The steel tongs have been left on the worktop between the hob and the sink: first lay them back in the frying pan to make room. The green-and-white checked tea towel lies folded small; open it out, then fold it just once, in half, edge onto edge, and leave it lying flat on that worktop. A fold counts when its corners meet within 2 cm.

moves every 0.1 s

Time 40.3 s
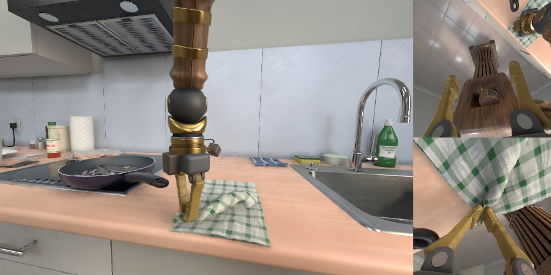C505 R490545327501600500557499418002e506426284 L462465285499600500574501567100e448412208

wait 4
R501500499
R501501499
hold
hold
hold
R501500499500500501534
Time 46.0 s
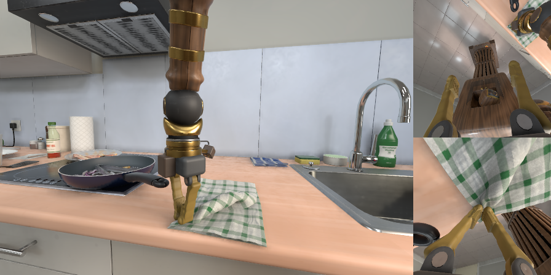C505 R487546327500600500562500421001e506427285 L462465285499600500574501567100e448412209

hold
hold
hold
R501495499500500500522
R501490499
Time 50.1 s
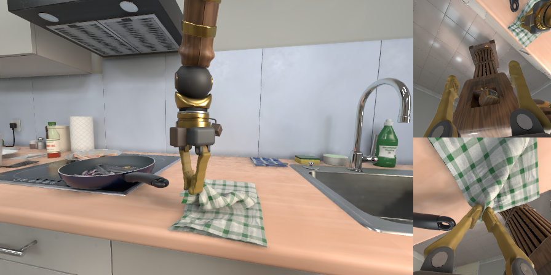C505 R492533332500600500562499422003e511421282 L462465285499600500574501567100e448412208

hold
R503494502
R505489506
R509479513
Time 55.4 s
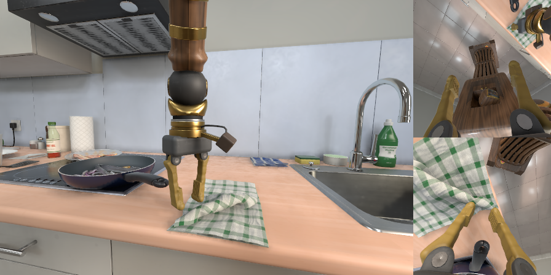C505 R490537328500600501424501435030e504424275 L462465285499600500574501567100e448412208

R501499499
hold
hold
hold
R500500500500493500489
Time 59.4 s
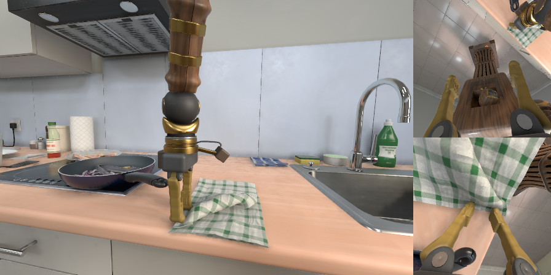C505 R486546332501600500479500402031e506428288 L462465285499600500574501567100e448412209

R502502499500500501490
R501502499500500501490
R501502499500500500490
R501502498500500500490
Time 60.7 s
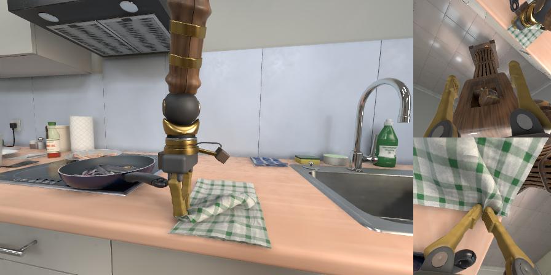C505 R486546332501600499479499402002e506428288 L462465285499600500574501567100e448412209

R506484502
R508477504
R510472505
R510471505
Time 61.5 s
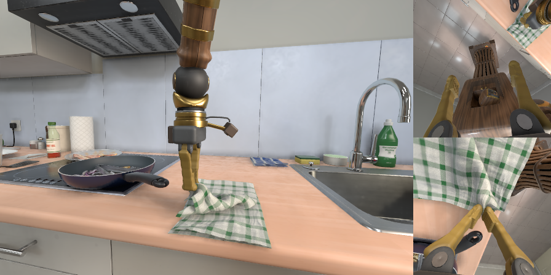C505 R490533335500600499479499402002e512421284 L462465285499600500574501567100e448413209

hold
R501499499
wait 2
R502497501501501501500
R504493505501502502500
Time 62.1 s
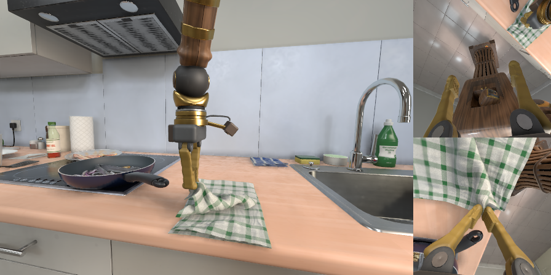C505 R490532335500600500479500402002e512421284 L462465285499600500574501567100e448412208

R507486510502503503500
R510480515503504503500
R513473521504506504500
R515468526505508505500
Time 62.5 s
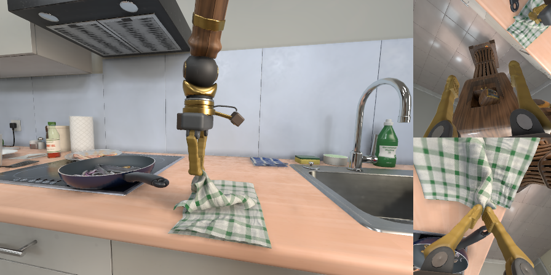C505 R493525341496600503473502404002e516418283 L462465285500600500574501567100e448412208

R517465532505510507500
R517465537506511508500
R516466542507513509500
R515467546509514510500
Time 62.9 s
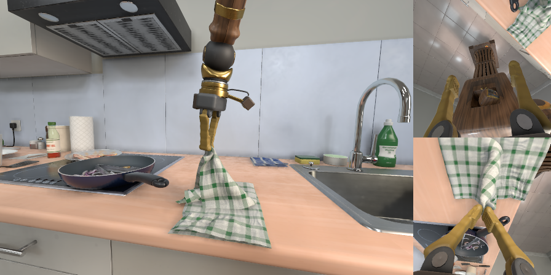C505 R498513355487598511460505409002e524415285 L462465285500600500574501567100e448412208

R515468550510515511500
R516469552510516511500
R515474553509517511500
R514480554509517511500
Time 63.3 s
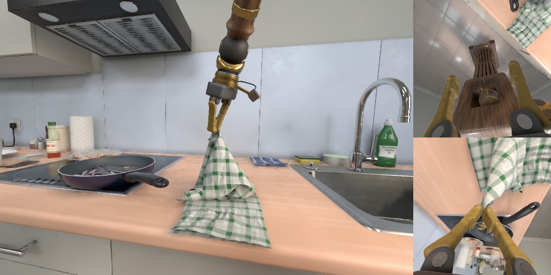C505 R503503374478594525442508419002e531414290 L462465285499600500574501567100e447412208

R512491554510516512500
R511501555510516512500
R510512555510516511500
R509519555510516511500
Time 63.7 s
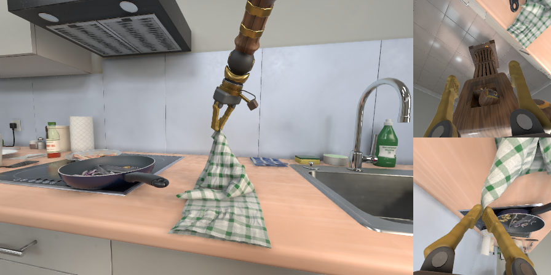C505 R506504393471587540427507432002e535419300 L462465285499600500574501567100e447412208

R508525554510515510500
R508527553509514510500
R508529550508513509500
R507530546507511508500
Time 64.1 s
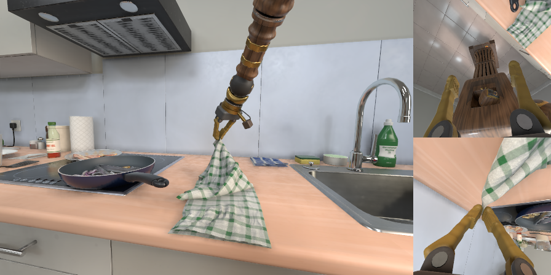C505 R508513410470580551417504445002e538430313 L462465285499600500574501567100e448412208

R506532540506509506500
R505534536505507505500
R504535532504505504500
R503535529503504503500
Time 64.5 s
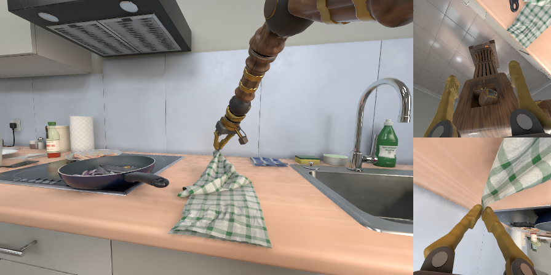C505 R509526426470575559412501453002e539445324 L462465285499600500574501567100e448412208

R502533526503503502500
R501530522502502502500
R500524517502502502500
R499518511
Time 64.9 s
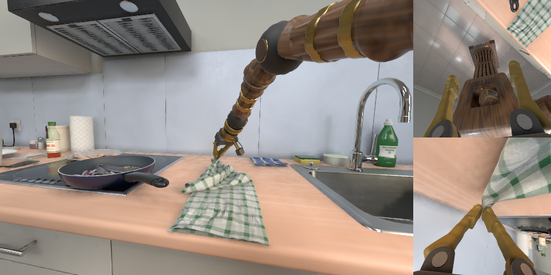C505 R509535434470574560411500455002e538461330 L462465285499600500574501567100e448412208

R500512505
R501507501
hold
hold
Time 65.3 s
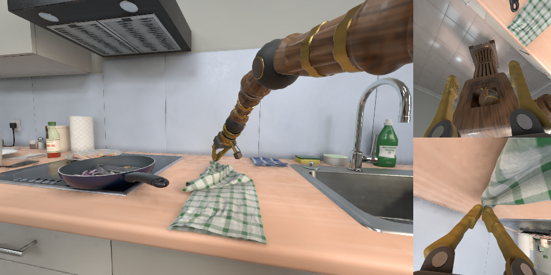C505 R508539437470573561410500456002e537468331 L462465285499600500574501567100e448412208

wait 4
R505497495
hold
hold
hold
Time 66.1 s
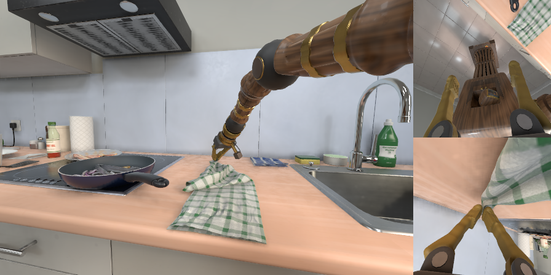C505 R508539437470573561410500456002e537468331 L462465285499600500574501567100e448412208

R505497495500500500529
hold
R505495493
R505493491500498499500
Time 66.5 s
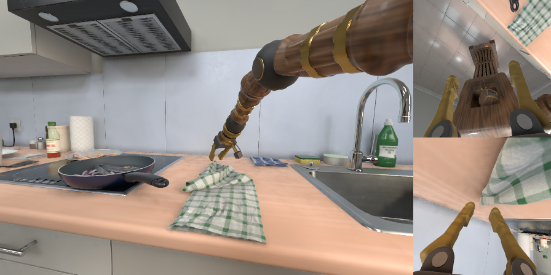C505 R508538437470574561411500455031e537468331 L462465285499600500574501567100e448412208

R505487487500495497500
R507483482500490494500
R509477474500485491500
R510474466499480488500
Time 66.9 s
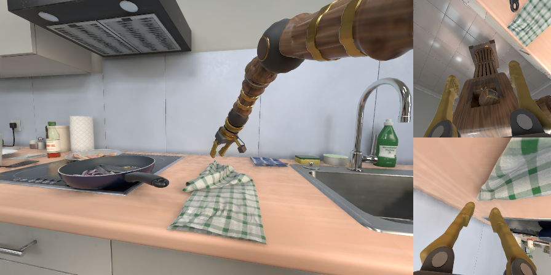C505 R509533432468576556418507444031e539460330 L462465285499600500574501567100e448412208

R508472459498474485500
R506473454498470483500
R502478450499467482500
R498483447499465482500
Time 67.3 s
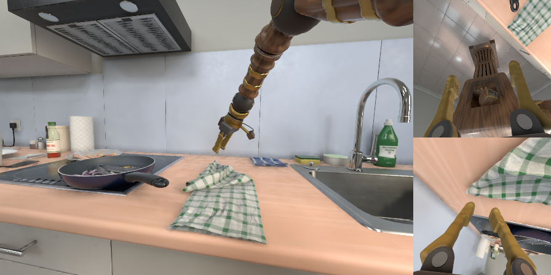C505 R510525417466583543446520419031e543444324 L462465285499600499574501567100e448413209

R493489444499462481500
R490492443499461481500e489487489
R488495442499460481500
R488496442499460481500
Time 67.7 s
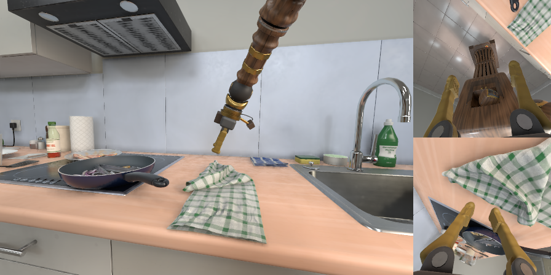C505 R507522400468590530487527405031e544433317 L462465285499600499574501567100e448412209

R487497442500460481500
R487498442500460482500
R487500443500459483500
R488501445500459484500
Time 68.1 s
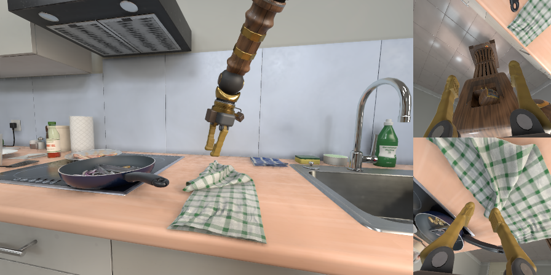C505 R502522380477596517538525411031e540425309 L462465285499600500574501567100e448413209

R488503448500458487500
R489505450500458489500
R490508451500457491500
R490509453501457492500
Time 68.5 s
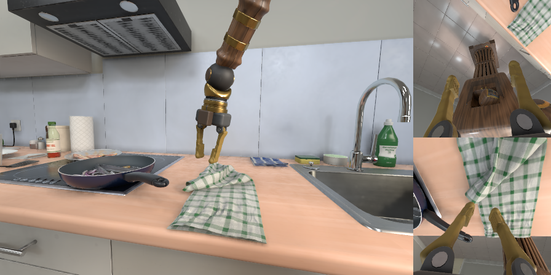C505 R497524361486599508583516447031e538421303 L462465285499600500574501567100e448413209

R489510453500457493500
R489510454500457494500
R489510455500457494500
R490510455500457494500e487508507
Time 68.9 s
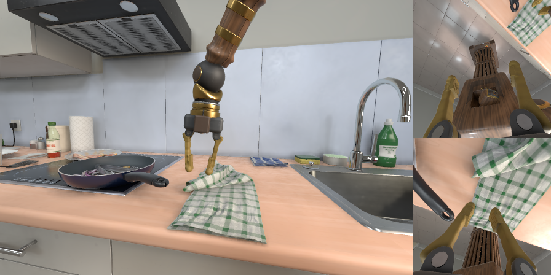C505 R494527347490599503599510490031e537419300 L462465285499600500574501567100e448412209

R490509455500458494500e485509506
R491509457500460494500e483509506
R492508463500465495500
R493506469500471496500
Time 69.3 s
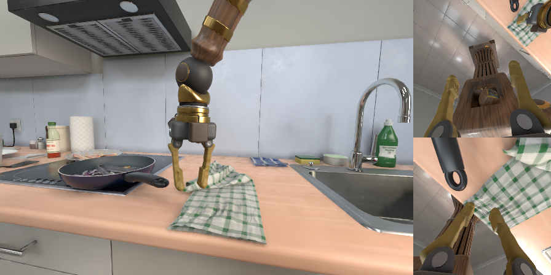C505 R490531333497600500593503538031e535418298 L462465285499600500574501567100e448412209

R495504477500479497500
R498503484500486498500
R499501491500492499500
hold
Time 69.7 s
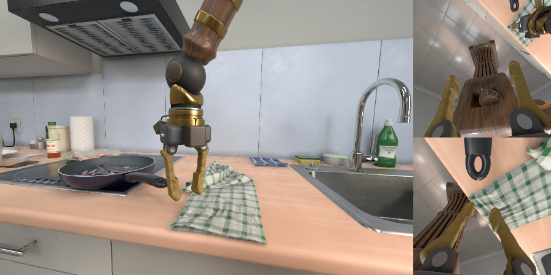C505 R489533327500600500582500557031e533418297 L462465285499600500574501567100e448412209

hold
hold
R502504498
R502509498
R502518498
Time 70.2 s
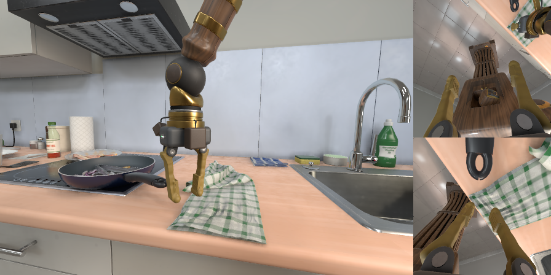C505 R489534326500600500582500557031e532419298 L462465285499600500574501567100e448413209

R501524498
R501527498
R501525498
R501519498
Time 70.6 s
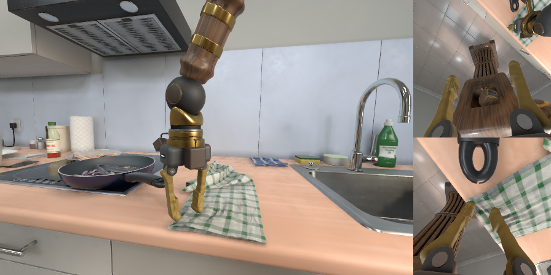C505 R489543326501600500582500557031e527423301 L462465285499600500574501567100e448412208

R501512498
hold
R501502499
hold
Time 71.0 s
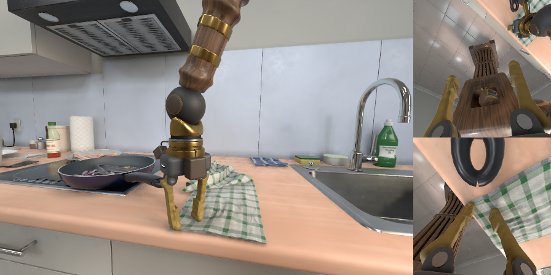C505 R489546326500600500582500557031e525425302 L462465285499600500574501567100e448412208

hold
hold
hold
R501500499
R501501499
R501502499
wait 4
R501502499500500500490
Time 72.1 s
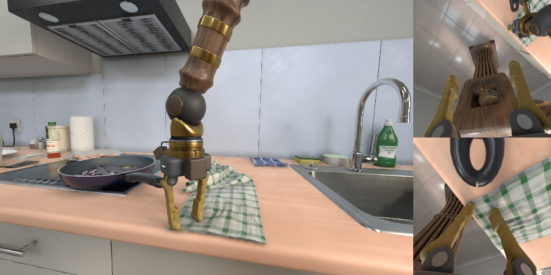C505 R489546326500600500582500557031e525425302 L462465285499600500574501567100e448413209

R501502499500500500490
R501502499500500500490
R502502499500500500490
R502501499500500500490
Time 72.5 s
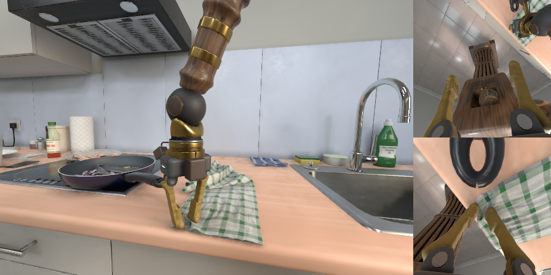C505 R489547326500600500582501557011e525425302 L462465285499600500574501567100e448412209

R502501499500500500494
hold
hold
R501500498
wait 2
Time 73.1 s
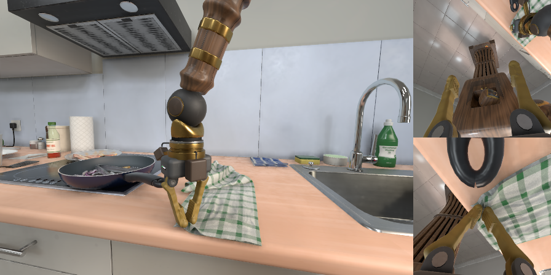C505 R489547326500600499582501557002e525426302 L462465285499600500574501567100e448412208

R503496499
R505491499
R508483500
R510477500
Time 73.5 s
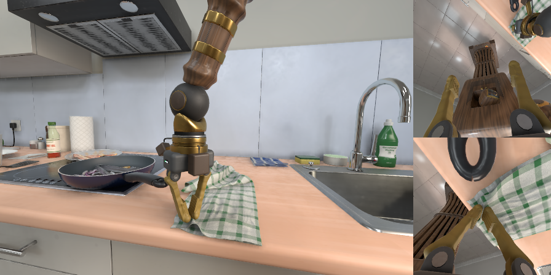C505 R490543326500600499582501557002e527424301 L462465285500600500574501567100e448412208

R510477500
R509482499
R505490499
hold
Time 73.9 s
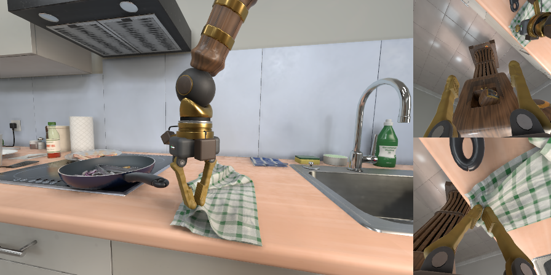C505 R493538326499600500582501557002e532420299 L462465285499600500574501567100e447413208

R501498499500500499500
hold
hold
hold
R505497500500502500500
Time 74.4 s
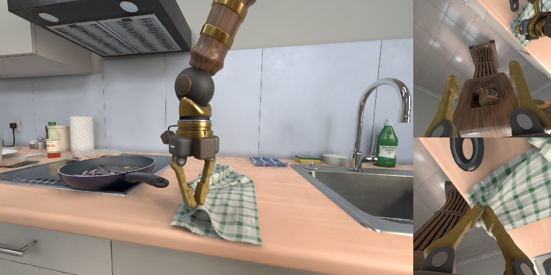C505 R493538326500600499582500557002e532420299 L462465285499600500574501567100e448412208

R509494501500504500500
R517488502500507500500
R524483504500510500500
R534477504501515500500
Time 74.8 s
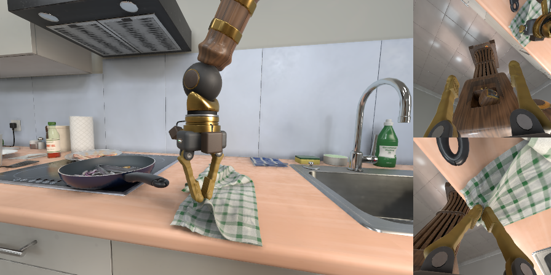C505 R497534328500600499586500551002e537417298 L462465285500600500574501567100e448412208

R542473503501520500500
R549471500500525500500
R554473497500528500500
R556479494500530499500
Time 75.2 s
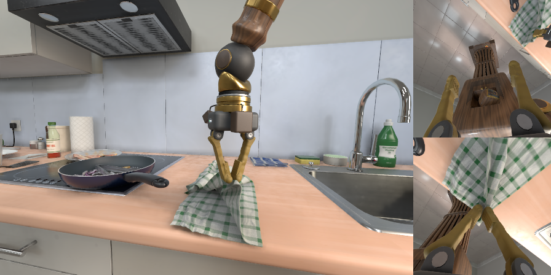C505 R510526329499600500596501530002e549411290 L462465285500600500574501567100e448413209

R558487491499530499500
R558498488498530498500
R558508486497529498500
R556518484496527497500e504507514
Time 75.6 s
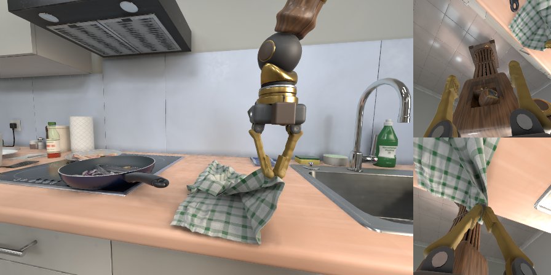C505 R532524325500600498599500490002e558408283 L462465285500600500574501567100e447413209

R553524482495525497500e504510523
R549528481494521498500e503514531
R545530481492516498500e504517536
R539530482491511499500
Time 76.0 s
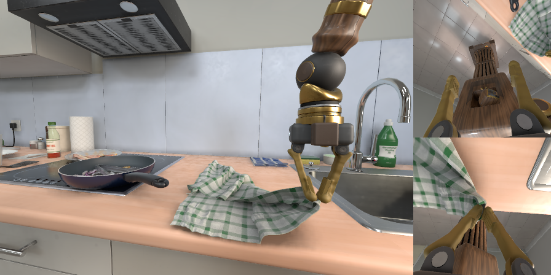C505 R549533319499600490593497464002e564410288 L462465285500600500574501567100e447413209

R532529483491507499500
R525524485492505499500
R518520487494503499500
R512513490496501500500
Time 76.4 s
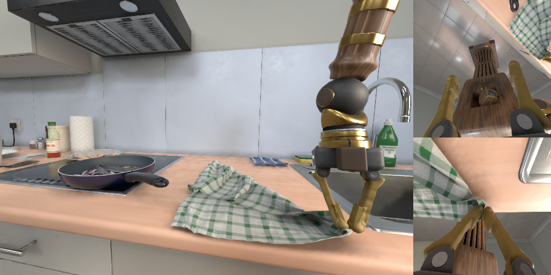C505 R558542314499598480590493458002e568416298 L462465285500600500574501567100e447412208

R507509493497500500500
hold
R503501498
hold
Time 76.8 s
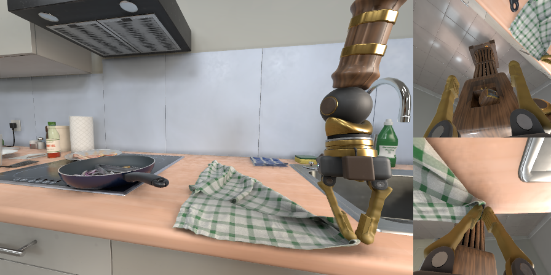C505 R559544313499597478590492458002e569418300 L462465285499600500574501567100e447412208

hold
hold
hold
R502499499500500500538
R502498499
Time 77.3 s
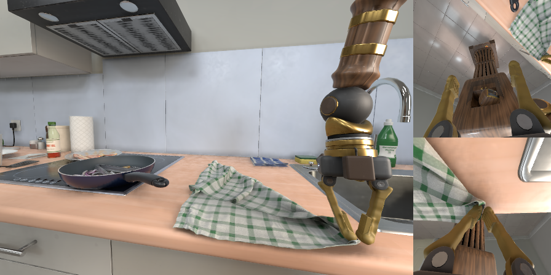C505 R559544313499597477590492458008e569418300 L462465285499600500574501567100e448412209

R502496500
R502493501501500500500
R501488504503500500500
R500483508505500500500
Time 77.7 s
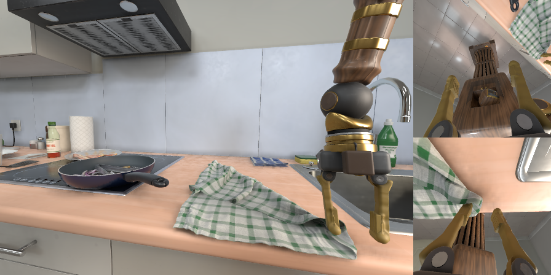C505 R559542314498598479590492458040e569417298 L462465285499600500574501567100e448412208

R497477513507500499500
R492474518509501499500
R482473522510502499500
R471474525509503499500
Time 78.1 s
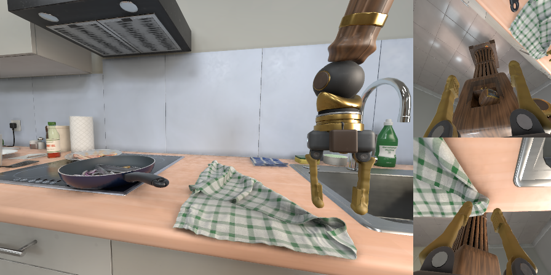C505 R555533321499599490590496456040e567411290 L462465285499600500574501567100e448413209

R458478528507504499500
R448483529506505500500
R439487529505506500500
R434491529504507500500e448512520
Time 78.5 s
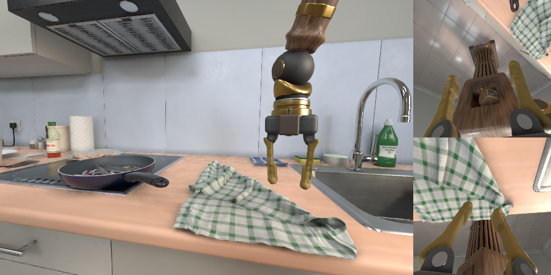C505 R536527331501600497587498450040e554409288 L462465285499600500574501567100e448412208

R432494529503507500500e446517523
R433498529503507501500
R436502530502507501500
R439506530502507501500
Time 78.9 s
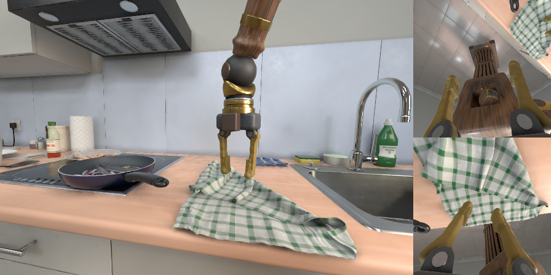C505 R513527341501600499582499443040e538413291 L462465285499600500574501567100e448412208

R443509530501507501500
R447512529501506501500
R455512525501505501500
R464510521501504501500
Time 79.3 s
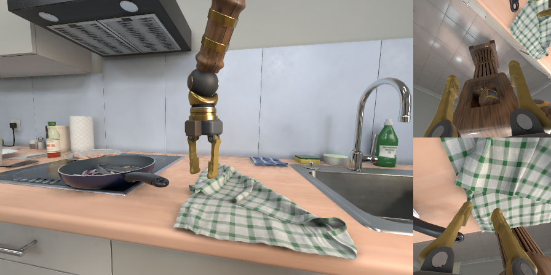C505 R495530351501600500578499437040e524422297 L462465285499600500574501567100e448412208

R474507515500503501500
R484505510500502501500
R492503505
hold
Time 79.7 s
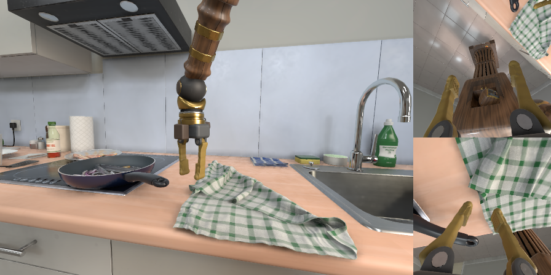C505 R488532355501600500576499435040e519427300 L462465285499600500574501567100e448412208

hold
hold
hold
R502503499501499500500
R502508499501497501500
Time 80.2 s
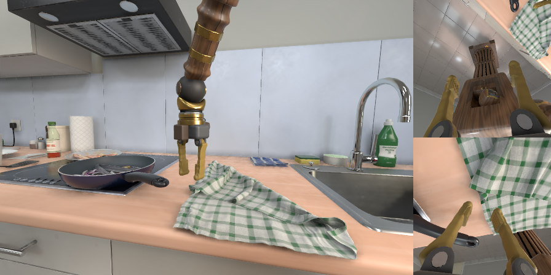C505 R488533355500600500577500436040e519427301 L462465285499600500574501567100e448412208

R502517498500495501500
R502524498500493501500
R503526499500493500500
R503524499500495500500
